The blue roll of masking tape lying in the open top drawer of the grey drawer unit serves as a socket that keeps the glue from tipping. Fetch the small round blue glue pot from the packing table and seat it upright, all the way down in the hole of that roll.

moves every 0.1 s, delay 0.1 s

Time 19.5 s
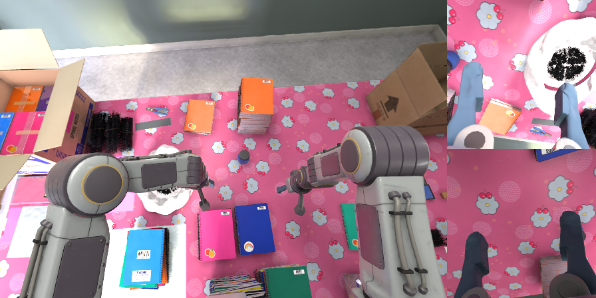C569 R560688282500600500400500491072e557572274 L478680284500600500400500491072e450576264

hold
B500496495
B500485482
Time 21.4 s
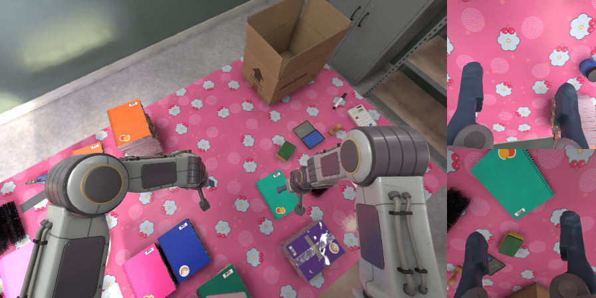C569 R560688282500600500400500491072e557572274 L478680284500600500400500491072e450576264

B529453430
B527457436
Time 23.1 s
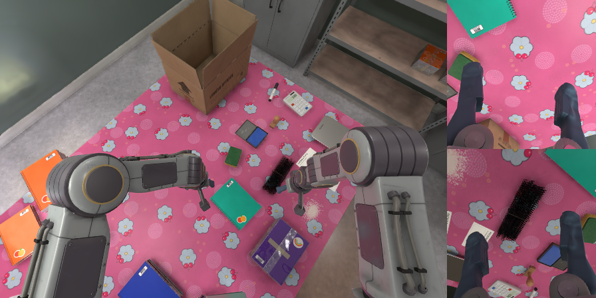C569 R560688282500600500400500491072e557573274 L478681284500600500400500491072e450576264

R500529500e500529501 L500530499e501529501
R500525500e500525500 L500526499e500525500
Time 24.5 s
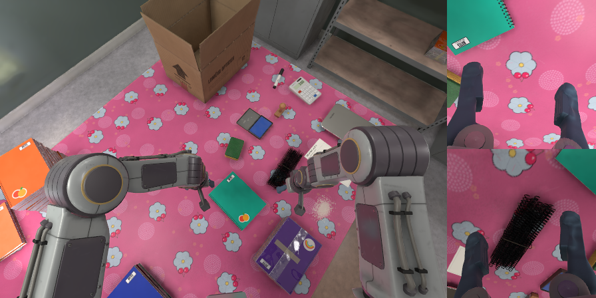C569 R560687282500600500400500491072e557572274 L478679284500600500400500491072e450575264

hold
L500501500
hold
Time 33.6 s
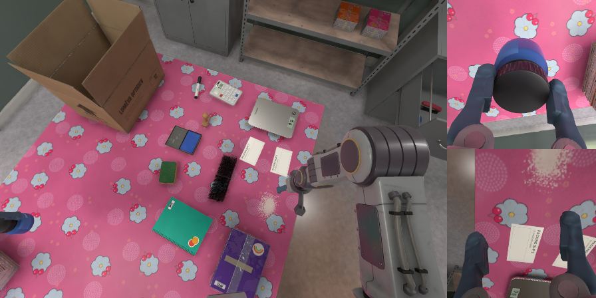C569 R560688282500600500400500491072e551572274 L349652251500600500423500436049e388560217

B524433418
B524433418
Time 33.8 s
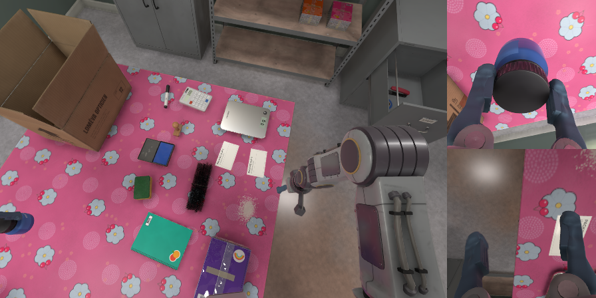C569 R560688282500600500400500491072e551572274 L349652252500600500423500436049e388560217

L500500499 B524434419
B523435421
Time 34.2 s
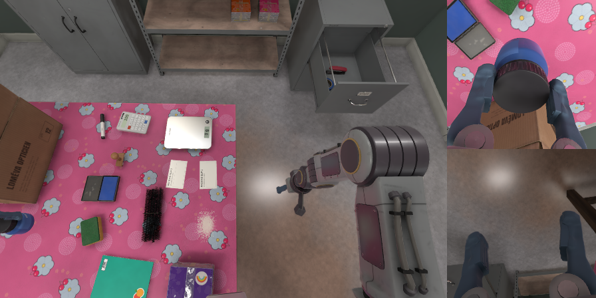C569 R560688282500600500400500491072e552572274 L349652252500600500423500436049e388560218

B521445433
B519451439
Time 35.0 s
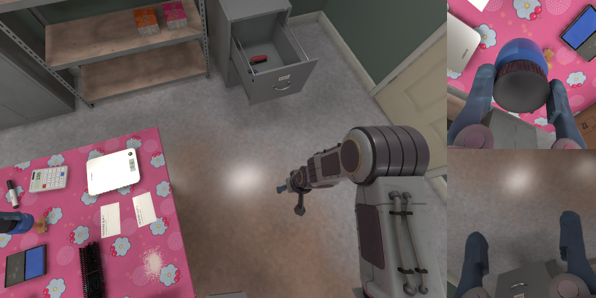C569 R561687282500600500400500491072e557572274 L349652252500600500423500436049e392560223

B503498497
B505500497
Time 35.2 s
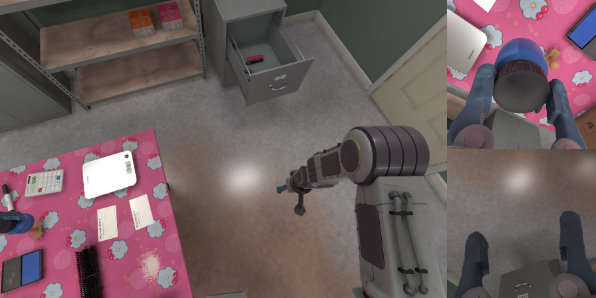C569 R560688282500600500400500491072e557572274 L349652251500600500423500436049e392560223

B511499494
B517497490
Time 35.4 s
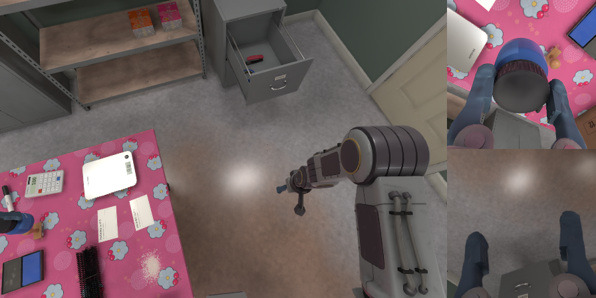C569 R560688282500600500400500491072e557572274 L349652251500600500423500436049e392560223

B523495487
B528495483
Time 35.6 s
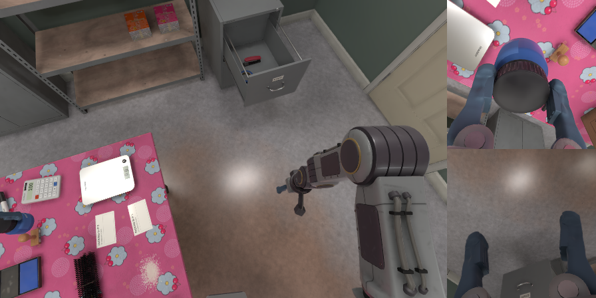C569 R560688282500600500400500491072e557572274 L349652251500600500423500436049e392560223

B533494480
B537493478
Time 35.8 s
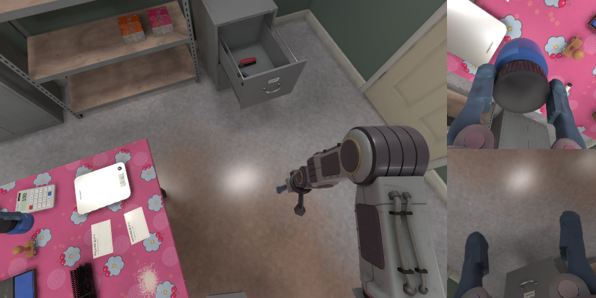C569 R560688282500600500400500491072e557572274 L349652251500600500423500436049e392560223

B542492475
B546491472
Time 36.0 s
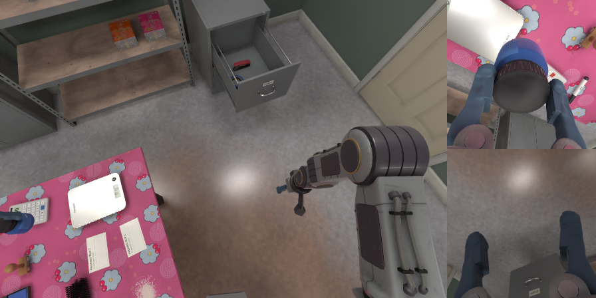C569 R560688282500600500400500491072e557572274 L349652251500600500423500436049e392560223

B551490470
B555490468
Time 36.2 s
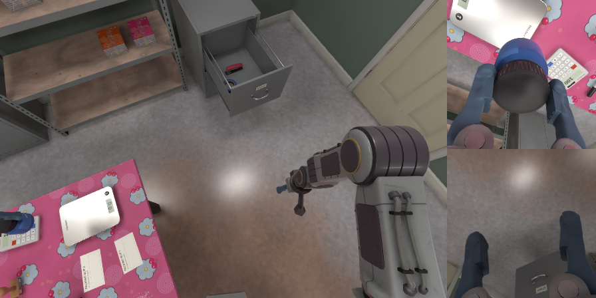C569 R560688282500600500400500491072e556572272 L349652251500600500423500436049e391560218

B558489466
B561488464
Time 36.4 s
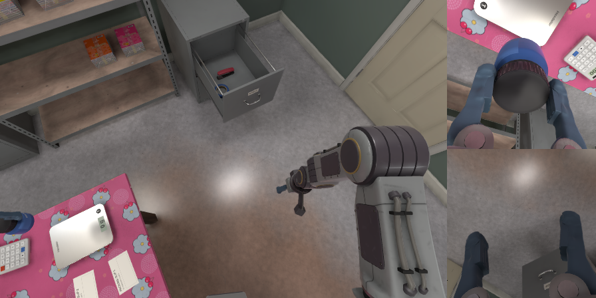C569 R560688282500600500400500491072e556572271 L349652251500600500423500436049e391560218

B564487462
B566487460
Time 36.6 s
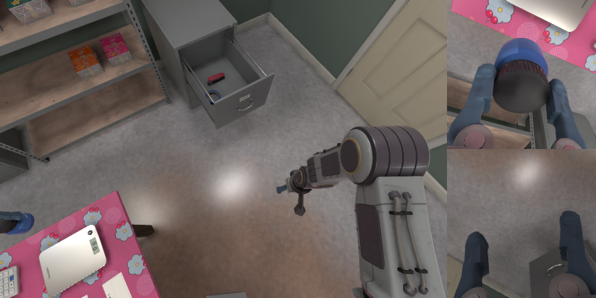C569 R560688282500600500400500491072e557572274 L349652251500600500423500436049e392560223

B568486459
B571485458
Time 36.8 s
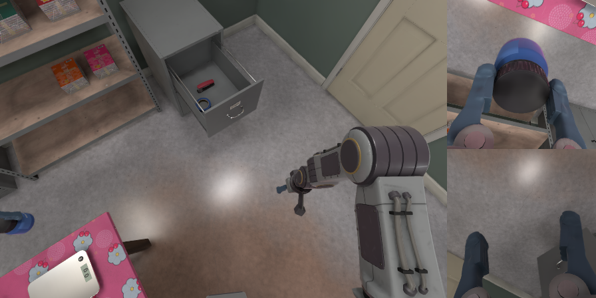C569 R560688282500600500400500491072e557572274 L349652251500600500423500436049e392560223

B572485457
B573485456
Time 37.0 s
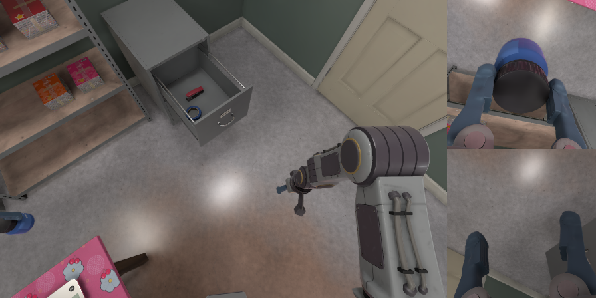C569 R560688282500600500400500491072e557572274 L349652252500600500423500436049e392560223

B574485456
B574485456
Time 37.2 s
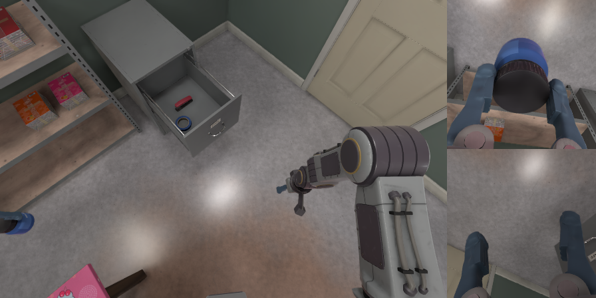C569 R560688282500600500400500491072e557572274 L349652251500600500423500436049e392560223

B573485456
B573485456
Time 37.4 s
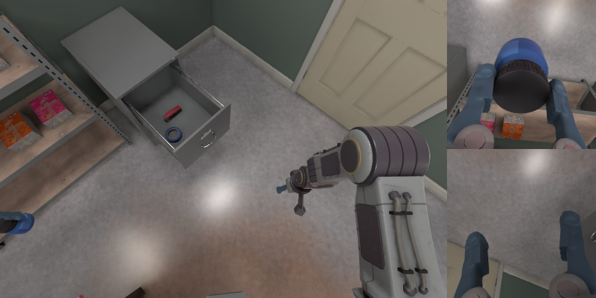C569 R560688282500600500400500491072e557572274 L349652252500600500423500436049e392560223

B572485457
B571486458
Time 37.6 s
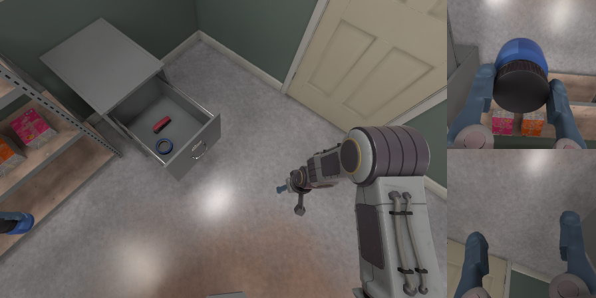C569 R560688282500600500400500491072e557572274 L349652252500600500423500436049e392560223

B569486459
B567487460
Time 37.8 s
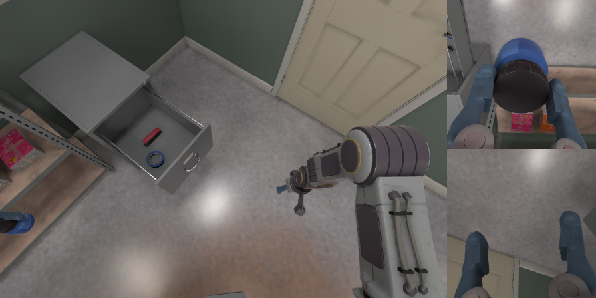C569 R560688282500600500400500491072e557572274 L349652251500600500423500436049e392560223

B564487461
B561488463
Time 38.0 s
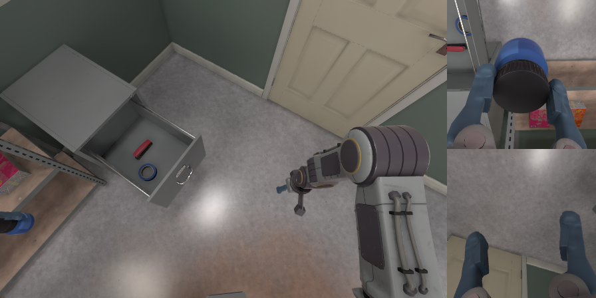C569 R560688282500600500400500491072e557572274 L349652252500600500423500436049e392560223

B558489465
B555490468
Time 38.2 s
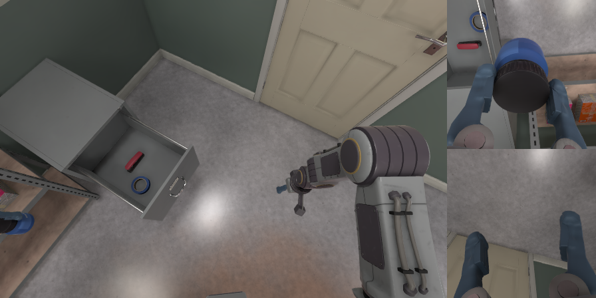C569 R560688282500600500400500491072e557572274 L349652252500600500423500436049e392560223

B551490470
B547491472
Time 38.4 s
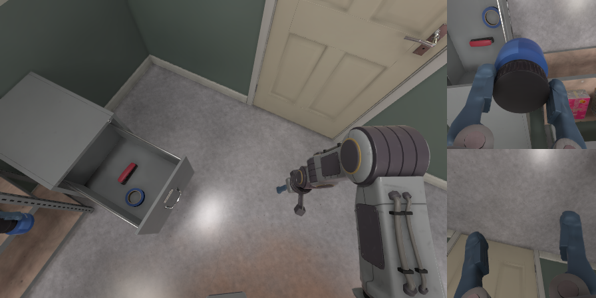C569 R560688282500600500400500491072e557572274 L349652252500600500423500436049e392560223

B542492475
B538493478
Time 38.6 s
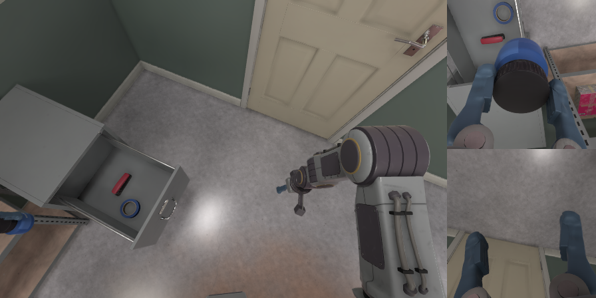C569 R560688282500600500400500491072e557572274 L349652252500600500423500436049e392560223

B533494480
B527493483
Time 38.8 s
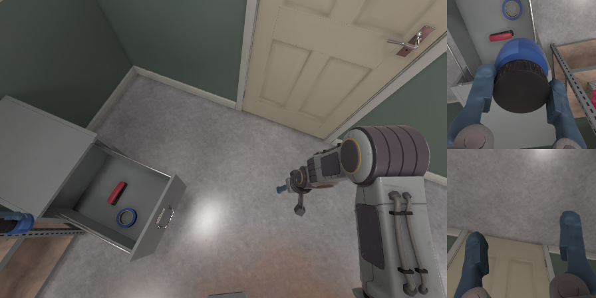C569 R560688282500600500400500491072e556572273 L349652252500600500423500436049e392560220

B520491486
B515492490
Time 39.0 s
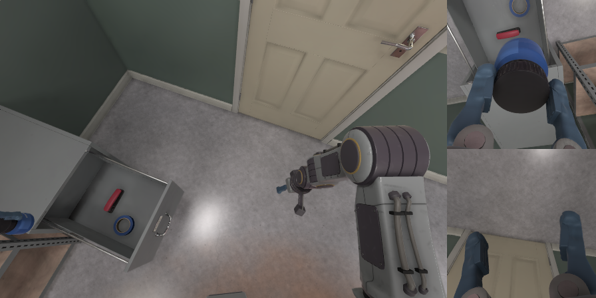C569 R560688282500600500400500491072e556572273 L349652252500600500423500436049e391560221

B510494493
B506497496
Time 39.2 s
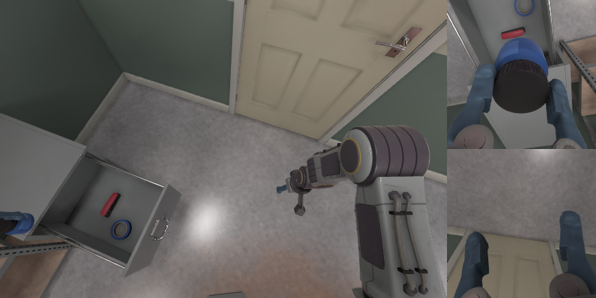C569 R560688282500600500400500491072e557572274 L349652252500600500423500436049e392560223

hold
hold
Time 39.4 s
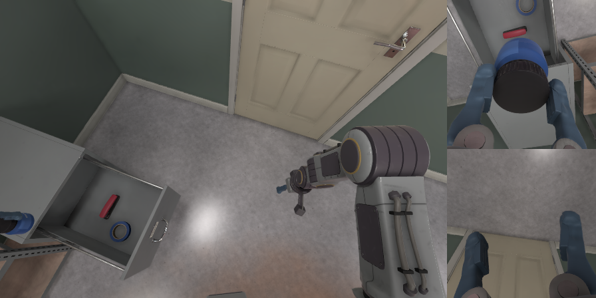C569 R560688282500600500400500491072e557572274 L349652251500600500423500436049e392560223

hold
hold
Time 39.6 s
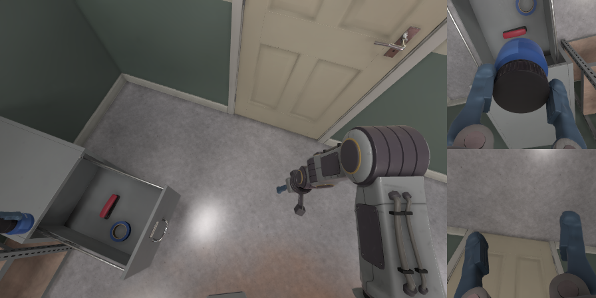C569 R560688282500600500400500491072e557572274 L349652251500600500423500436049e392560223

hold
R500501500 L500500500
R500504500e500504500 L500504500e500504500
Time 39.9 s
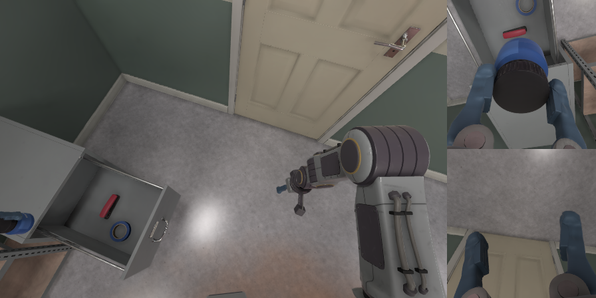C569 R560688282500600500400500491072e557572274 L349652251500600500423500436049e392560223

R500510500e500510500 L500509500e500509500
R500516500e500516500 L500515500e500516500
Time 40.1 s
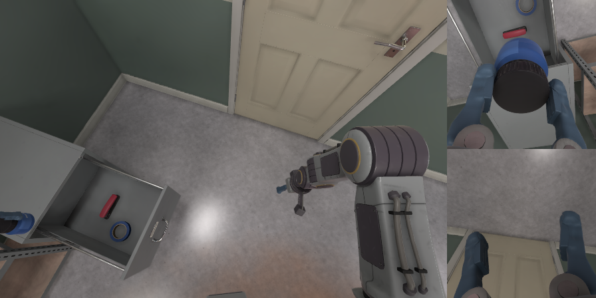C569 R560688282500600500400500491072e557572274 L349652251500600500423500436049e392559223

R500521500e500521500 L500521500e500521500
R500527500e500527501 L500526500e499526500
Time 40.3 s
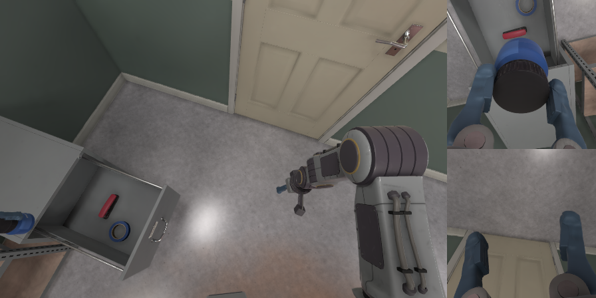C569 R560688282500600500400500491072e557572274 L349652251500600500423500436049e392560223

R500530500e500530501 L500530500e499528501
R499529500e500529501 L499528500e499528501
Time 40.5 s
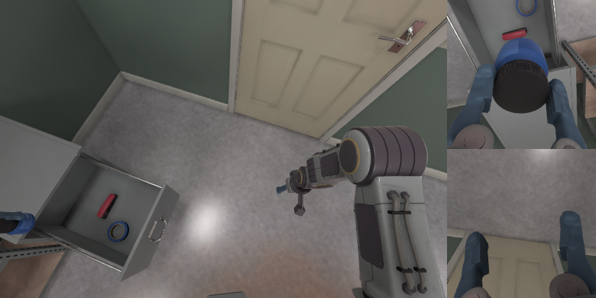C569 R560689282500600500400500491072e557573274 L349653251500600500423500436049e392560223

R499527500e500527500 L499526500e500526500
R500525500e500525500 L500525500e500525500
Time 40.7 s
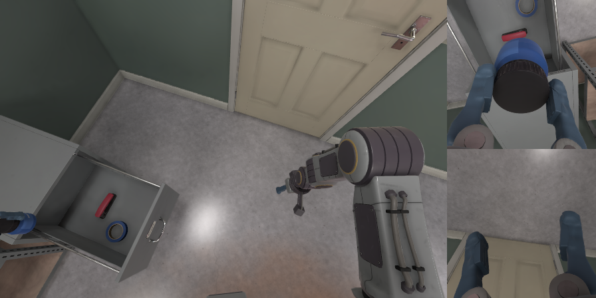C569 R560689282500600500400500491072e557574274 L349654252500600500423500436049e391561223

R500526500e500526500 L500525500e500525500
R500525500e500525500 L500524500e500525500
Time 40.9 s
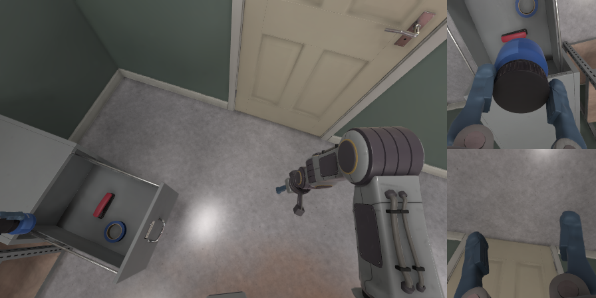C569 R560690282500600500400500491072e557573274 L349654252500600500423500436049e391560223

R500526500e500526500 L500525500e500525500
R500524500e500525500 L500524500e500525500
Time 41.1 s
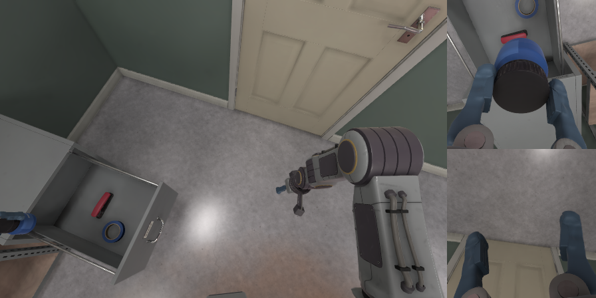C569 R560689282500600500400500491072e557574274 L349654251500600500423500436049e391561223

R500524500e500524500 L500524500e500524500
R500523500e500523500 L500523500e500523500
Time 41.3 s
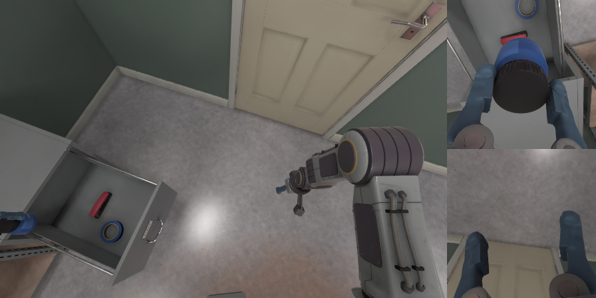C569 R560689282500600500400500491072e557574274 L349654251500600500423500436049e391561223

R499523500e500523500 L500522500e500523500
R500524500e500524500 L500524500e500524500
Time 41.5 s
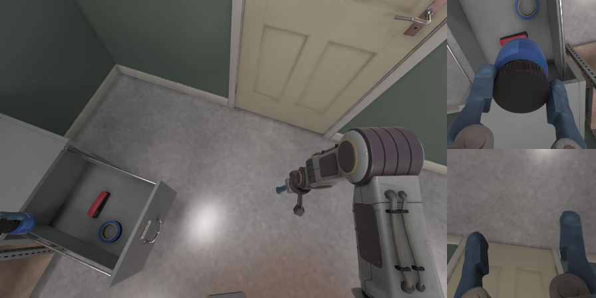C569 R560690282500600500400500491072e557574274 L349654251500600500423500436049e391561223

R500524500e500524500 L500523500e500524500
R500525500e500525500 L499524500e500524500
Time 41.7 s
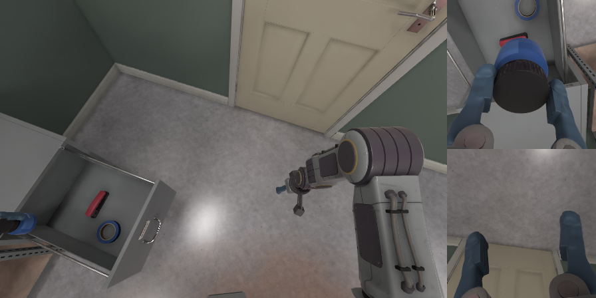C569 R560689282500600500400500491072e557574274 L349654251500600500423500436049e391561223

R500523500e500523500 L499522500e501523500
R499524500e500524500 L500523500e500524500
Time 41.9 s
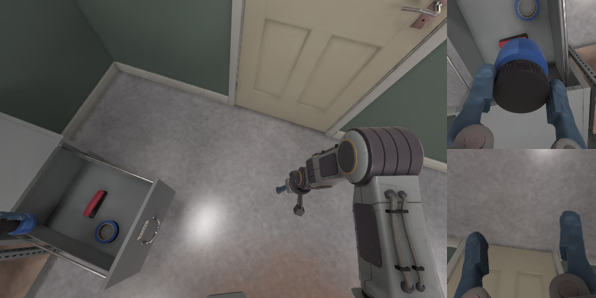C569 R560690282500600500400500491072e557574274 L349654251500600500423500436049e391561223

R500523500e500523500 L500523500e501523499
R500525500e500525500 L500524500e500524500
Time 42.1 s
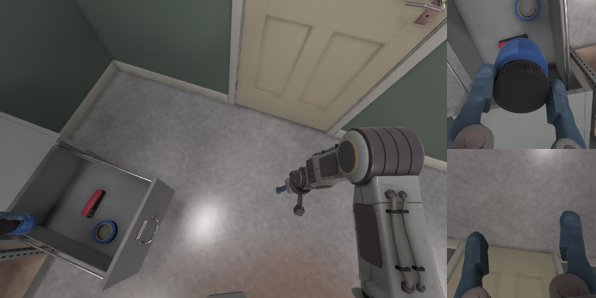C569 R560689282500600500400500491072e557574274 L349654251500600500423500436049e391561223

R500525501e500525500 L500524500e500524500
R500524501e500524500 L500523500e500524500
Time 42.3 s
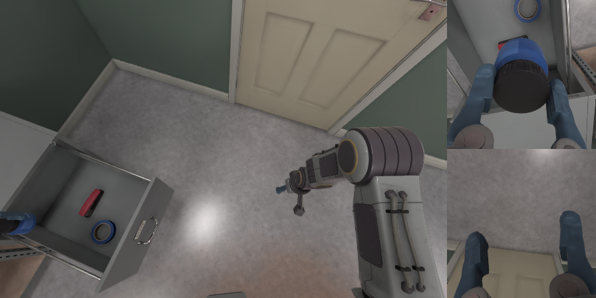C569 R560690282500600500400500491072e557574274 L349654251500600500423500436049e391561223

R500521500e500522499 L500521500e501523499
R500517500e500518498 L500517500e502520499
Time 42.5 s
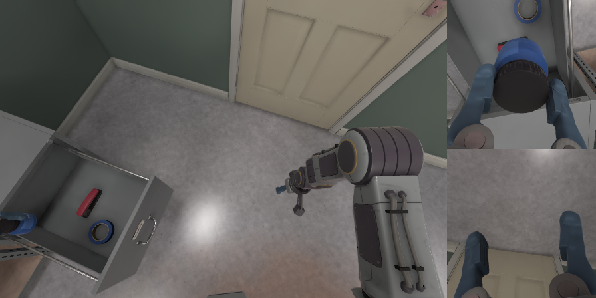C569 R560689282500600500400500491072e557573274 L349653251500600500423500436049e391561223

R500512500 L500512500e501515499
hold
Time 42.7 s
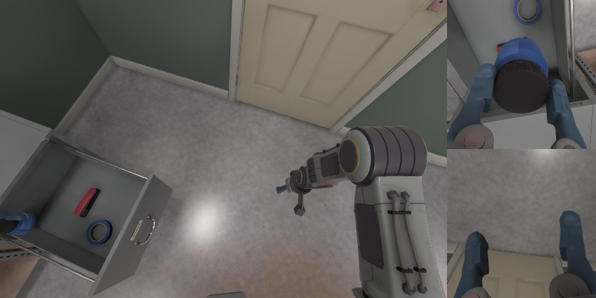C569 R560687282500600500400500491072e557572274 L349652251500600500423500436049e392560223

R499503500
hold
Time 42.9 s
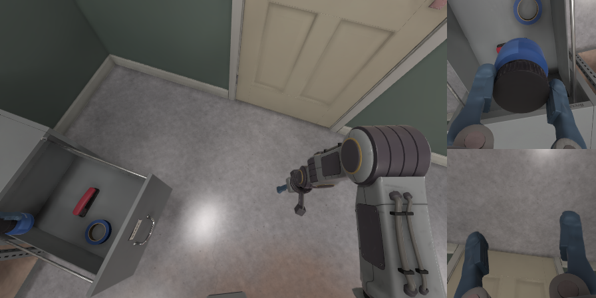C569 R560687282500600500400500491072e557572274 L349652251500600500423500436049e392560222

L499500500
hold
